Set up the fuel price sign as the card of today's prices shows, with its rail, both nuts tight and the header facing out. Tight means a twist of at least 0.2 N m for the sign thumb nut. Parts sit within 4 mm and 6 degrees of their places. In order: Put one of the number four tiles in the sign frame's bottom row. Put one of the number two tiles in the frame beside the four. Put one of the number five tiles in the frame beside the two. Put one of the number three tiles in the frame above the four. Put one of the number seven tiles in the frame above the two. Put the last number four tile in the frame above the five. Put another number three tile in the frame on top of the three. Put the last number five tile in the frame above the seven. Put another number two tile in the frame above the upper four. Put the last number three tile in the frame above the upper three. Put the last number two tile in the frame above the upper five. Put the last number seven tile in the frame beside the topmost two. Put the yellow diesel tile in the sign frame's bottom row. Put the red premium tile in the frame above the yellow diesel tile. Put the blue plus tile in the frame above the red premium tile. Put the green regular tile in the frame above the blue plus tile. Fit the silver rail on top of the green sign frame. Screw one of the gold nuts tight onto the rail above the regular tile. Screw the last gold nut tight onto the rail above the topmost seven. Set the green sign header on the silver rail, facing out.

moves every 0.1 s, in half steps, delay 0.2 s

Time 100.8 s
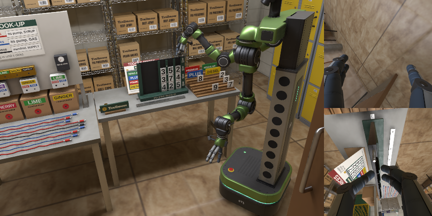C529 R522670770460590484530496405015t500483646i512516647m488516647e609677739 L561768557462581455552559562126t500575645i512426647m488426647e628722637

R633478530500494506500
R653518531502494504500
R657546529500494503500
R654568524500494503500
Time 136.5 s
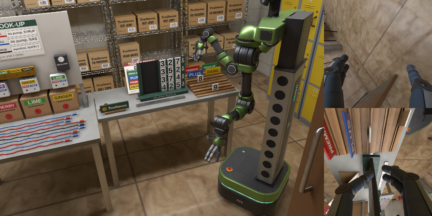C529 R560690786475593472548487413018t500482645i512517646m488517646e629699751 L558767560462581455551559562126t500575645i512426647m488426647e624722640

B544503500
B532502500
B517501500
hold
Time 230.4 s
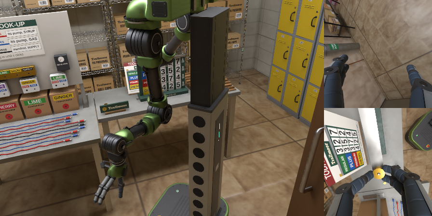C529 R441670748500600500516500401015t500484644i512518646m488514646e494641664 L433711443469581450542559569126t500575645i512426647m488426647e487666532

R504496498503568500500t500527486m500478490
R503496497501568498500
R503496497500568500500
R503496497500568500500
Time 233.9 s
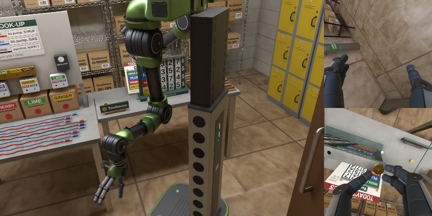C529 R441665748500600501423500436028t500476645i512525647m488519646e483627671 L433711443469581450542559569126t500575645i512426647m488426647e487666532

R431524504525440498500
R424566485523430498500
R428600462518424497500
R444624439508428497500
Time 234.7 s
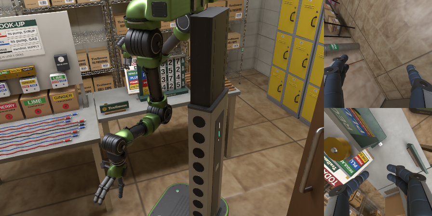C529 R424684741496599515477514404040t500471646i512528647m488528647e484640658 L433711443469581450542559569126t500575645i512426647m488426647e487666532

R509646416496444499500
R514640420496446502500
R514628425497452503500
R514602438497460503500
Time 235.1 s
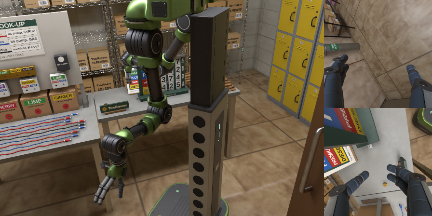C529 R424708727494599510510511401040t500471646i512528647m488528647e492651647 L433711443469581450542559569126t500575645i512426647m488426647e487666532

R514574454500472503500
R511542472500484503500
hold
R502506494
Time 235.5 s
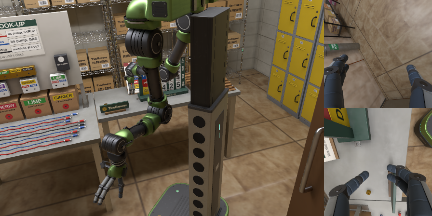C529 R426724717491599507530510405040t500471646i512528647m488528647e500657640 L433711443469581450542559569126t500575645i512426647m488426647e487666532

R501500498
hold
hold
B502501500
B509504500
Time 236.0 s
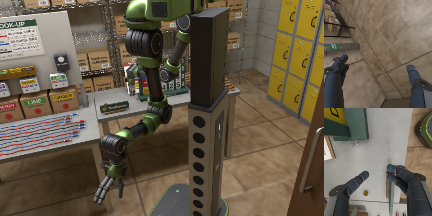C529 R426726716490599507532510406040t500471646i512528647m488528647e501658639 L433711443469581450542559569126t500575645i512426647m488426647e487666532

B520508500
B531512500
B541516500
B549519500
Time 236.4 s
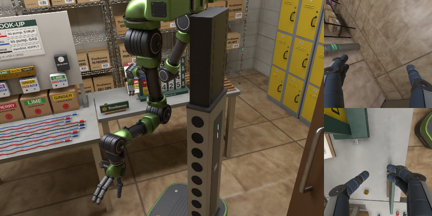C529 R424725717490599507532510406040t500471646i512528647m488528647e497658640 L431711443469581450541559569126t500575645i512426647m488426647e483666533

B555521499
B559523499
B561524500
B560523500
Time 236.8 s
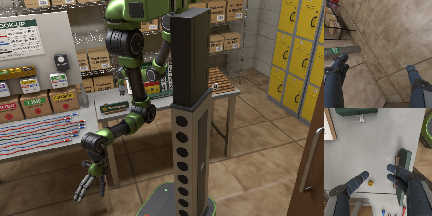C529 R400726721490599507532510406040t500471646i512528647m488528647e471658644 L406711447469581450542559569126t500575645i512426647m488426647e456666537

B558522500
B554521499
B548519500
B540516500
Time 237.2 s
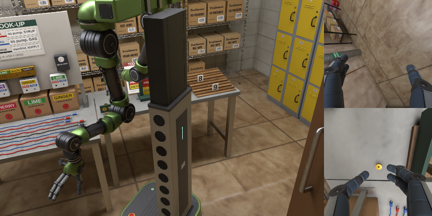C529 R377726724491599507532510406040t500471646i512528647m488528647e452658647 L383711451469581450542559569126t500575645i512426647m488426647e437666540

B530512500
B520508499
hold
hold
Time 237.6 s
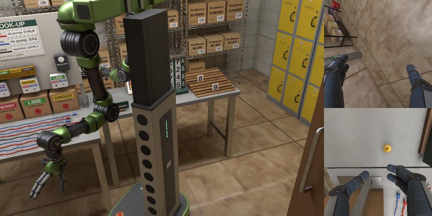C529 R358726727491599507532510406040t500471646i512528647m488528647e434658649 L364711453470581450542559569126t500575645i512426647m488426647e419666543

hold
R514506496498500499500 B501500500
R519516493497502495500
R536532486494504492500
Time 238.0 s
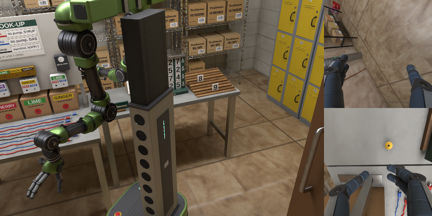C529 R357726727490599507532510406040t500471646i512528647m488528647e432658650 L363711454469581450542559569126t500575645i512426647m488426647e416666543

R552544479491504489500
R565552474489504488500
R565552474491504489500
R548550481494504492500
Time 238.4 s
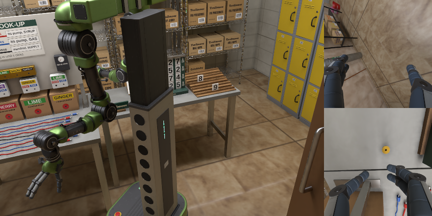C529 R361730726494600505531506405040t500471646i512528647m488528647e433659649 L362711454469581450542559569126t500575645i512426647m488426647e416666543

R528544489
R511530496
hold
R501504498
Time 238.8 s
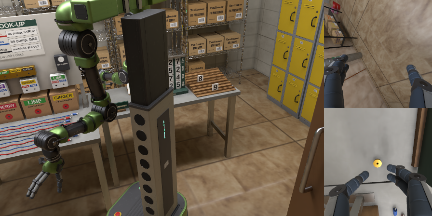C529 R370739722499600500529501404040t500471646i512528647m488528647e436660648 L363711454469581450542559569126t500575645i512426647m488426647e416666543

hold
hold
R502514501
R502532504
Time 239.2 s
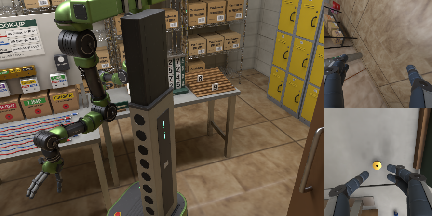C529 R370741722500600500529500404040t500471646i512528647m488528647e436660648 L362711454469581450542559569126t500575645i512426647m488426647e416666543

R505546507498500499500
R505550507
R505544504
R502536501t500505500i500495500m500496500
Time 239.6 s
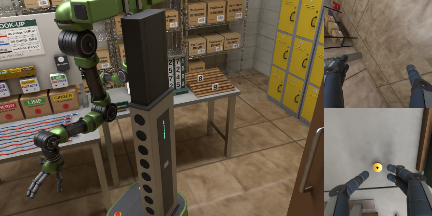C529 R371746723500600500529500404040t500471646i512528647m488528647e433659650 L362711454469581450542559569126t500575645i512426647m488426647e416666543

R501524498m500495500
R500514500t500505500i500495500m500495500
Rt500505500i500495500m500495500
Rt500505500i500495500m500495500
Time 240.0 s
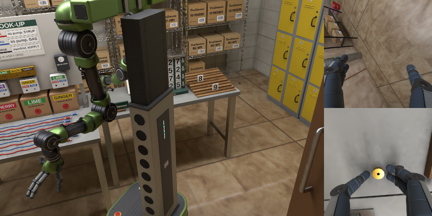C529 R371751724500600499529499404033t500474646i512525647m488525647e431657653 L362711454469581450542559569126t500575645i512426647m488426647e416666543

Rt500505500i500495500m500495500
Rt500505500i500495500m500495500
Rt500505500i500495500m500495500
Rt500501500i500499500m500495500
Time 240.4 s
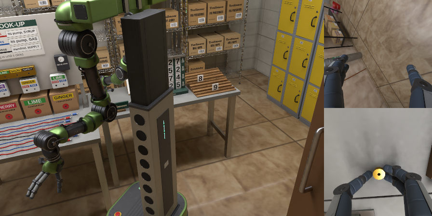C529 R370752724500600500529500404023t500479646i512520647m488519647e431657653 L362711454469581450542559569126t500575645i512426647m488426647e416666543

Rt500502499i500498499m500499499
Rt500505498i500496498m500497498
R504494498t500509497i500494498m500495498
R505476497t500510497i500493498m500494498
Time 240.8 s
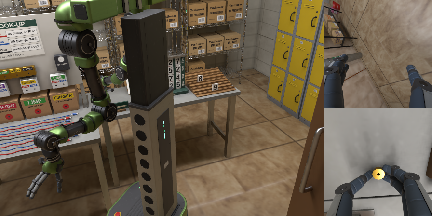C529 R370752724500600500529500404019t500481646i512518647m488516647e431657653 L362711454469581450542559569126t500575645i512426647m488426647e416666543

R512448505
R521418518498504499500t500508497m500494498
R544402541497510495500i500492498
R570404563495516490500
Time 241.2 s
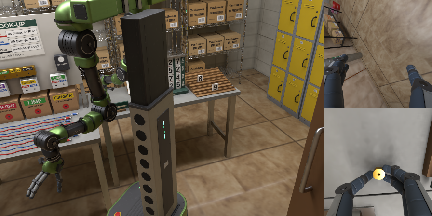C529 R371748724500600500528500404017t500483645i512518647m488516646e433658651 L362711454469581450542559569126t500575645i512426647m488426647e416666543

R593412582494520489500
R609422591492524488500
R616428592491526489500
R622430591491526489500
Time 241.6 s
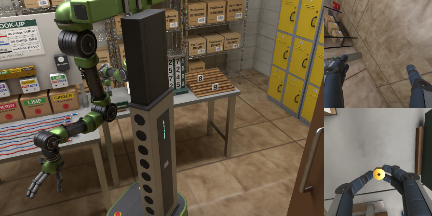C529 R382733734504600497520496402017t500483645i512518647m488516646e437659652 L362711454469581450542559569126t500575645i512426647m488426647e416666543

R624430586492526491500
R627428583492524491500
R629428577494524492500
R629424574495524493500
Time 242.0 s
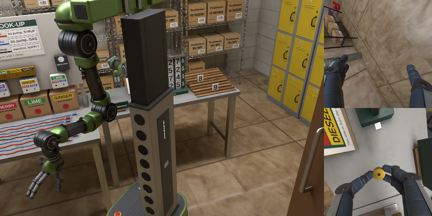C529 R401722749509599491505491401017t500483645i512518647m488516646e439657661 L362711454469581450542559569126t500575645i512426647m488426647e416666543

R629422568497526495500
R630418564498526496500
R631416560500526497500
R632414555501526498500
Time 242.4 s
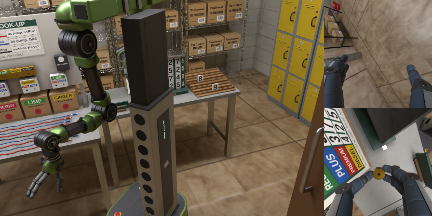C529 R424708763510599487489488401017t500483645i512518647m488516646e445652672 L362711454469581450542559569126t500575645i512426647m488426647e416666543

R633412551501526498500
R634412547504526498500
R636414541506526500500
R639414535507526501500
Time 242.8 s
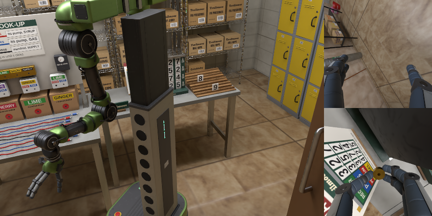C529 R443696772509599486477488403017t500483645i512518647m488516646e450649677 L363711454469581450542559569126t500575645i512426647m488426647e416666543

R643418530507526501500
R645420524507526501500
R649426517509526502500
R651428511509526502500
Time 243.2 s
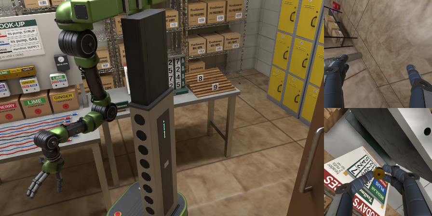C529 R465683778506599488463491408017t500483645i512518647m488516646e458645684 L363711454469581450542559569126t500575645i512426647m488426647e416666543

R654434505509526502500
R654438498509526502500
R655444491509526502500
R658448485509526502500
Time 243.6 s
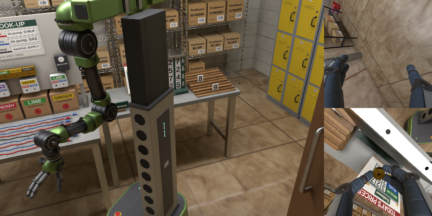C529 R492671781503600492448495415017t500483645i512518647m488516646e471640689 L363711454469581450542559569126t500575645i512426647m488426647e416666543

R654456480509524502500
R648464475509522502500
R626480473507520501500
R593496477507514501500
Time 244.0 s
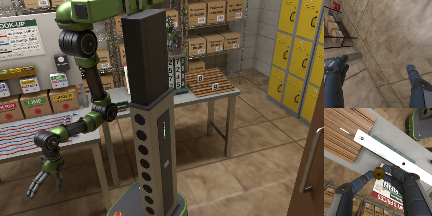C529 R514664780500600496438497422017t500483645i512518647m488516646e480637690 L363711454469581450542559569126t500575645i512426647m488426647e416666543

R558508484506510500500
hold
hold
R503500497
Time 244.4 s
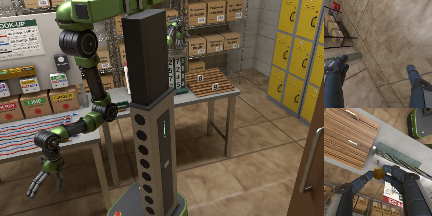C529 R530664777499600500432500427017t500483645i512518647m488516646e488636689 L363711454469581450542559569126t500575645i512426647m488426647e416666543

Rt500507498i500491497
hold
hold
hold
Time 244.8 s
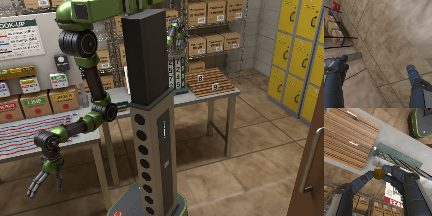C529 R530664777500600500431500427017t500483645i512518647m488516646e488636688 L363711454469581450542559569126t500575645i512426647m488426647e416666543

hold
hold
R498496496
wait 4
R502498494
R503500490
R507500485
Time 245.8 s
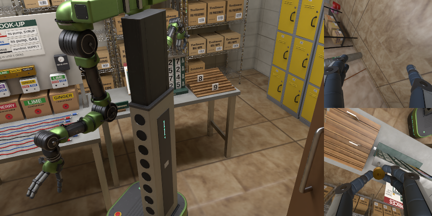C529 R530664777500600500431500427017t500482645i512518647m488516646e488636688 L363711454469581450542559569126t500575645i512426647m488426647e416666543

R509500484
R509500484
R506502490
R504504493497500500500
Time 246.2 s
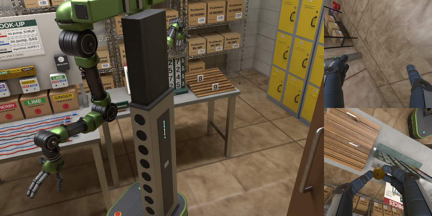C529 R531664776500600500432500427017t500482645i512518647m488516646e488637687 L363711454469581450542559569126t500575645i512426647m488426647e416666543

R501506496
R500506497
R500508497500500500500
R500510497
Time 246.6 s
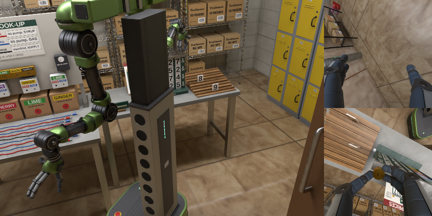C529 R532665775500600499432499427017t500482645i512518647m488516646e489637686 L363711454469581450542559569126t500575645i512426647m488426647e416666543

R500512497
R500514497
R500514497
R500512497
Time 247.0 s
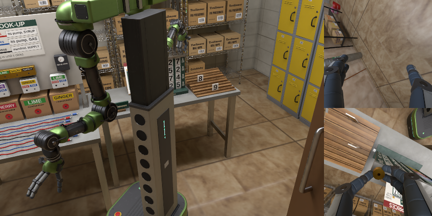C529 R532667775500600499432499427017t500482645i512518647m488516646e488638686 L363711454469581450542559569126t500575645i512426647m488426647e416666543

R500508497
hold
hold
hold
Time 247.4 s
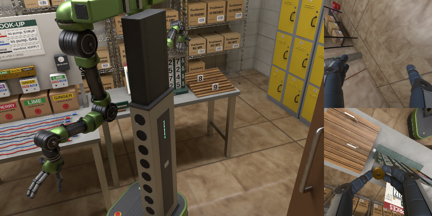C529 R532669775500600499432499427017t500482645i512518647m488516646e488638686 L363711454469581450542559569126t500575645i512426647m488426647e416666543

R498496496t500504498i500496498m500497499
R500494494t500501500i500499500m500499500
R498492493t500499500i500502500m500502500
R497490492t500498500i500503500m500503500
R492490488t500497500i500504500m500504500
R490490484t500494499i500507500m500508500
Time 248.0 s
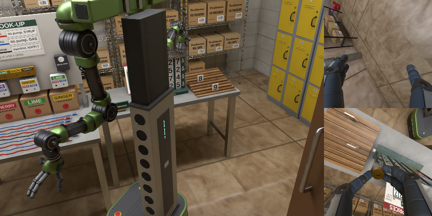C529 R532669774500600499432499427020t500480646i512518647m488516646e488639685 L363711454469581450542559569126t500575645i512426647m488426647e416666543

R494492471t500492499i500508500m500509500
R497496458t500494499m500508500
R493498449t500497499
R485498450
